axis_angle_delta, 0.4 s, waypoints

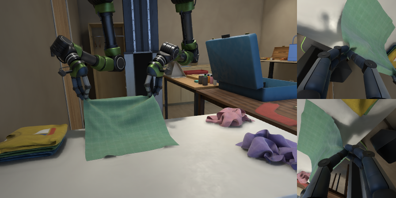R 342 -306 979, 4 13 -99, -65 -75 -12, 0, tips 0 -2 145, 12 4 148, -12 4 147. L 315 -4 958, 16 -23 -96, 52 -81 28, 0, tips 0 7 146, 12 -3 146, -12 -5 147. Base. Camera 1185 -122 1149, -97 11 -24, 13 99 -4

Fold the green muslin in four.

right position: 1.6 0.4 -0.7; rotation: 0.09 -0.99 0.14 0.6; thumb: 0.0 2.4 -1.5; index: 0.0 -2.1 -1.1; middle: 0.0 -2.1 -1.2
left position: 1.3 0.4 -0.6; thumb: 0.0 -2.6 -1.6; index: 0.0 1.9 -1.0; middle: 0.0 2.1 -1.1
base: 0.0 0.0 0.0
